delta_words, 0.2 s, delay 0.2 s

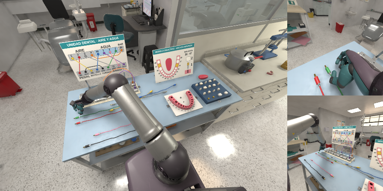R -489 742 448, -26 89 -37, -82 0 58, 13, tips 17 27 106, 18 67 107, 6 43 74, -10 40 66, -21 39 59. Base. Camera 1606, 0 77 64, 100 0 0

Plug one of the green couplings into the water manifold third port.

R left 8 down 22 near 12 tipaway 0 close 1i500500500m500500500l499500500
